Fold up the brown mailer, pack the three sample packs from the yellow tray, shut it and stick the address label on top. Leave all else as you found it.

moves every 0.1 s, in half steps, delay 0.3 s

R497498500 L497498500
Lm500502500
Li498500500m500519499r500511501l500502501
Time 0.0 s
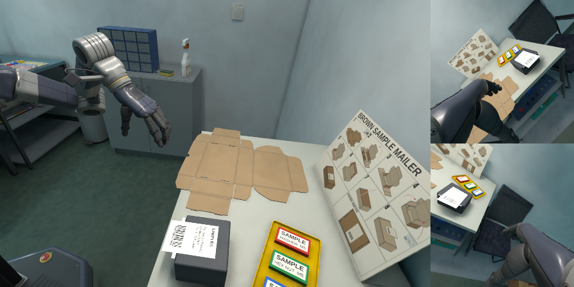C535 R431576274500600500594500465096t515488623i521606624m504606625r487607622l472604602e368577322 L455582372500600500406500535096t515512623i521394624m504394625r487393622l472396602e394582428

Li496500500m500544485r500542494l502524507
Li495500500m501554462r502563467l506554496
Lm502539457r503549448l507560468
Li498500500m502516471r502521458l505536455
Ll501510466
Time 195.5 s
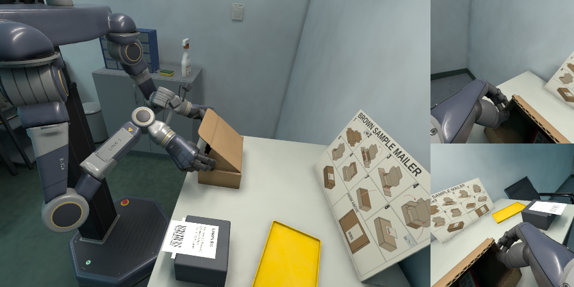C535 R502607379576559527534499406001t515540625i524557626m505554625r490543556l478542551e413614336 L510607433565559452441500419004t515466625i524445626m506448624r490457556l478458551e434613500

Lt500502499i500495499r500502507l500501503
Li499500500m501497501l501502504
Lt500499500r500499503
Li500502500r500500502l501501503
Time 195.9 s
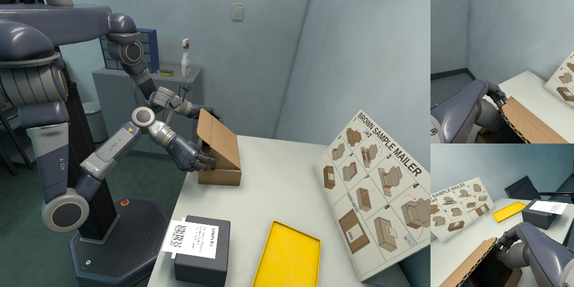C535 R502607379576559528535500406000t515540625i525556626m506553625r490543556l478542551e413614336 L510608433565559452440500420018t515470625i524436625m506439625r490458559l478459553e434613500

Lr500500502
Lr500501502l500500502
hold
Rt499523490i495483493m500493497 Lt500502500i500498500m500498500
L479498502501504502500t500512500i500489500m500489500l501500501
L453494506t500520499i500481500m500481500
L450488524t500517500i500484500m500484500
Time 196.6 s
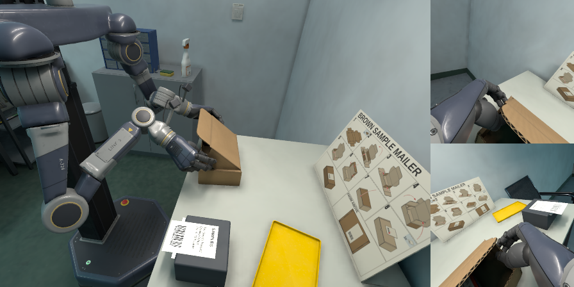C535 R502607379576559528535500406000t515540625i525556626m506553625r490543556l478542551e413614336 L510608433565559452441500420018t515470625i524437625m507437625r490460566l478461559e434613500

L460486549t500509500i500491500
L481486564500504503500
L497488565500510506500
L512488545499518508500
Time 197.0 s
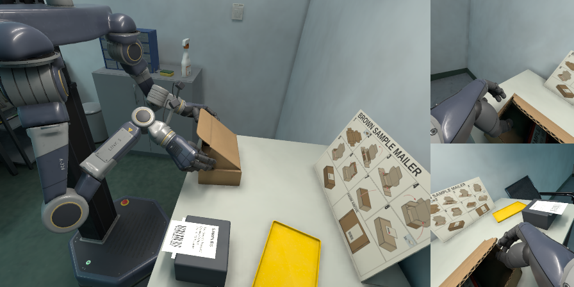C535 R502607379576559528535500406000t515540625i523556626m506553625r490543556l478542551e413614336 L503606435564559451439501421052t515487624i524420625m507420626r490460566l479461560e433611505

L524488519498526510500e489446559
L530488501496532511500e505446549
L531488497498534513500e513442544
L532486494498534513500e519436541
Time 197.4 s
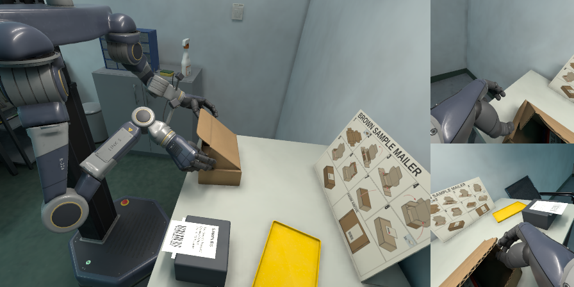C535 R502607379576559528535500406000t515540625i523556626m506553625r490543556l478542551e413614336 L502604448558561446433498425057t515490625i524417625m507417626r490460566l479461560e429599523

L530486493496534511500e525428539
L530488493495534512500e530422535
L533488493496536514500e535420528
L533488493498536513500e538418520
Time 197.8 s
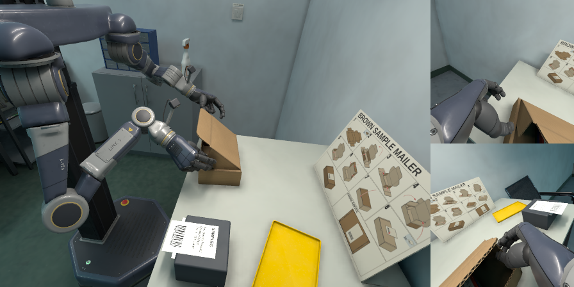C535 R502607379576559528535500406000t515540625i523556626m506553625r490543556l478542551e413614336 L508601447537565433418489444057t515490625i524417625m507417626r490460566l479461560e431586533

L532488491496534511500e540420513
L532488491495534512500e544432502
L533488490496534514500e546458492
L532492486499532514500e553484479
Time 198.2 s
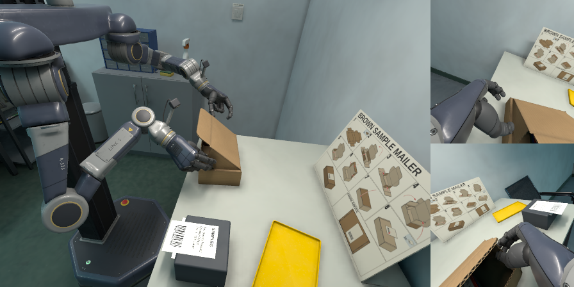C535 R502607379576559528535500406000t515540625i523556626m506553625r490543556l478542551e413614336 L514599445511565425407479468057t515490625i524417625m507417626r490460566l479461560e439569539

L527496477502532512500e559496471
L524500467505532512500e569500460
L522504461509532513500e575496452
L520508452513530515500e580486443
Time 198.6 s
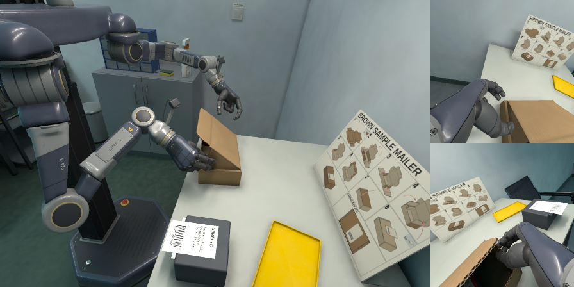C535 R502607379576559528535500406000t515540625i523556626m506553625r490543556l478542551e413614336 L521597443486563424405469492057t515490625i524417625m507417626r490460566l479461560e449559538

L519514445516530513500e581480434
L516516439519528513500e580482421
L515518437519528513500e575484413
L517518436519528513500
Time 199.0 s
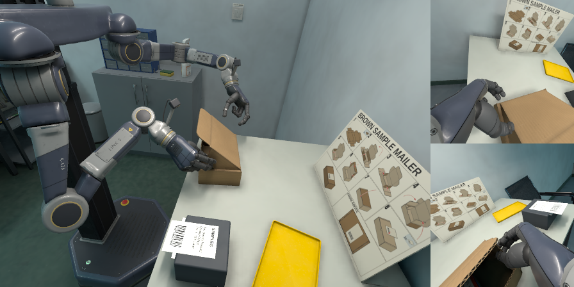C535 R502607379576559528535500406000t515540625i523556626m506553625r490543556l478542551e413614336 L526598435461564434410459513057t515490625i524417625m507417626r490460566l479461560e465557528

L518520438522528513500
L517518436520528512500
L515520437519526513500
L513516444518524511500
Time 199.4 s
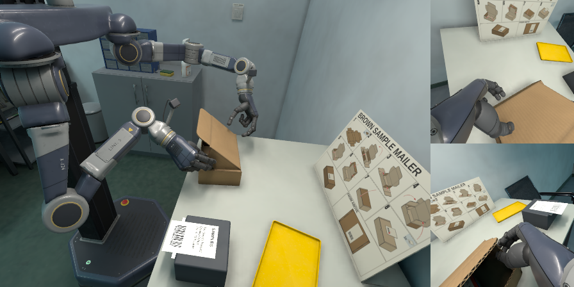C535 R502607379576559528535500406000t515540625i523556626m506553625r490543556l478542551e413614336 L529602422442567454419447526057t515490625i524417625m507417626r490460566l479461560e481554509

L511514451515522508500
L509512458514518507500
L505508475510510505500
L501502492
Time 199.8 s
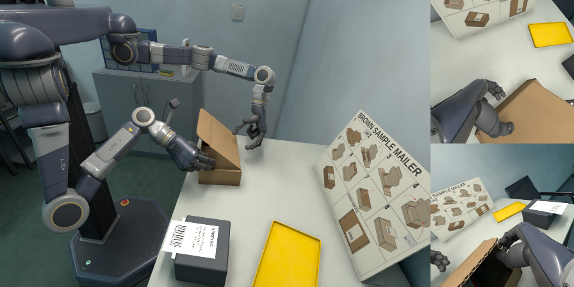C535 R503607379576559528535500406000t515540625i523556626m506553625r490543556l478542551e413614336 L532606410428565477431435533057t515490625i524417625m507417626r490460566l479461560e491552482

L500500503500500500500
hold
hold
L482502513499490498500
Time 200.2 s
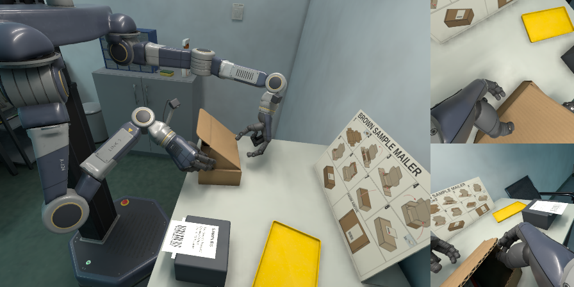C535 R502607379576559528535500406000t515540625i523555626m506553625r490543556l478542551e413614336 L534608404423563488437430534057t515490625i524417625m507417626r490460566l479461560e492552464

Rt498523490m500494497 L468508527499480498500e503504600
L464512528500480500500e496502588
L466514516499488498500
L477512507500494497500
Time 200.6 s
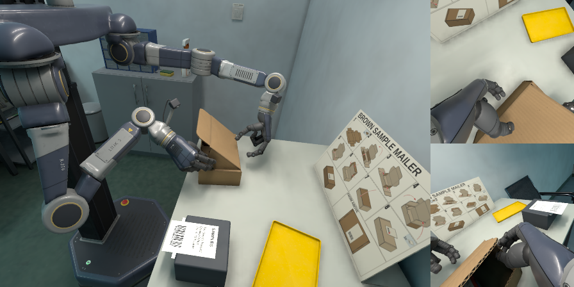C535 R503607379576559528535500406000t515540625i523555626m506553625r490543556l478542551e413614336 L533608405424563486436430533057t515490625i524417625m507417626r490460566l479461560e492553469

hold
hold
L497500500t500499500
Rt500522491i497485493m500495498 L497500500
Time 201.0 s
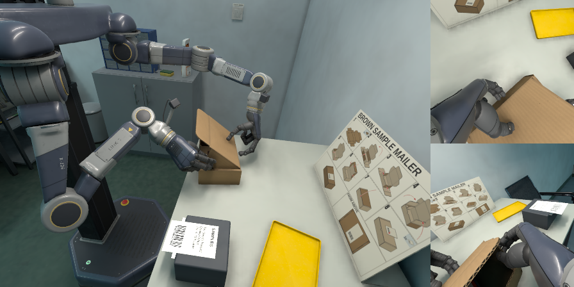C535 R502608379575559528535500406000t514541625i523555626m506553625r490543556l478542551e412613336 L526611409427564478432432526058t515490625i524417625m507417626r490460566l479461560e491553483

Rt500511496i499492497m500497499 Lt500498500
Rt500499500i500501500m499500500
Rt500498500i500502500m500502500
Rt499498500i499503500m500503500
Rt499497500i500503500m500504500 Lt500497500
Rt500492500i500508500m500509500r500498502l500499501
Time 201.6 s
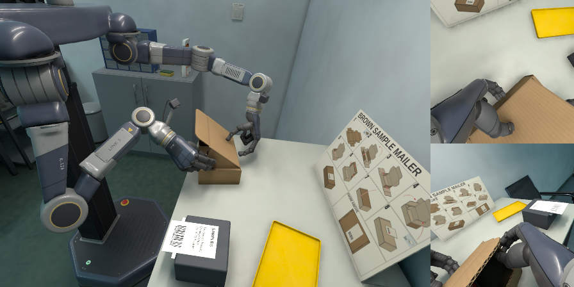C535 R502608379575560528535500406001t514539625i524556626m506554625r490543556l478542551e412613336 L526611409427564478432431526058t515490625i524417625m507417626r490460566l479461560e491553483

Ri500506500m500507500r500499504l501497503
Ri500503500r501497504l501498505
Rt501498499r500499506
Ri501499500r500500504 Lt500497499
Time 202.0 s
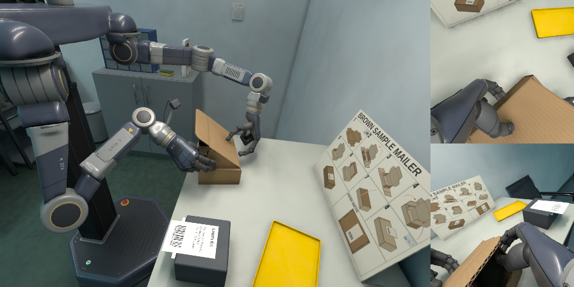C535 R503608380575560529536500407014t514533625i523563626m506561625r490542557l478541552e412613335 L526611409426564478432431526058t515490625i524417625m507417626r490460566l479461560e491553483

Rt501500500r500500504l500500502 Lt500496499
hold
Rr500500502l500500502
hold
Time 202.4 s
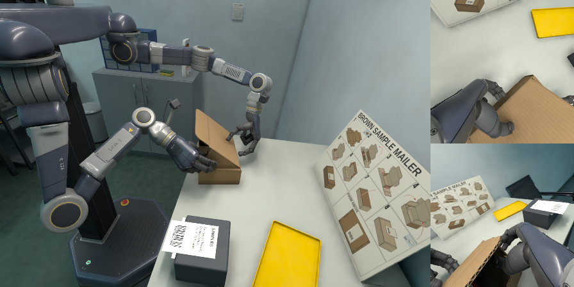C535 R503608380575560529536500407018t515530624i524564626m506563625r490541563l479539556e412613335 L526611409427564478432431526057t515489624i524417625m507417626r490460566l479461560e491553483

Rr500500501l501500502 Lt499499501
R483496499t500499500i500501500m500501500
R459490498 Lt499500501
R436484496m500501500 Lt499500500
R422480495t500499500
R421476494498498501500
